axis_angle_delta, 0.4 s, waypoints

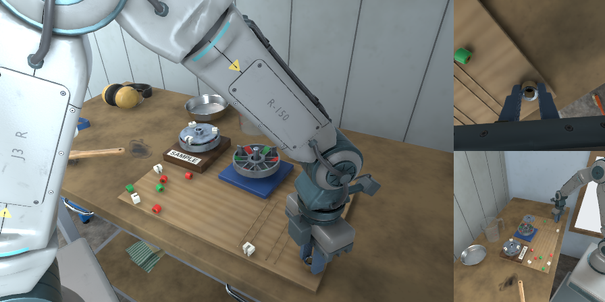R 462 -149 894, 0 0 -100, -25 -97 0, 22. Camera 157 -335 1371, 49 66 -57, 78 -63 -6

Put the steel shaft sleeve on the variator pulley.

position: 0.4 0.5 1.0; rotation: 0.01 0.31 0.95 0.9; gripper: 1.9
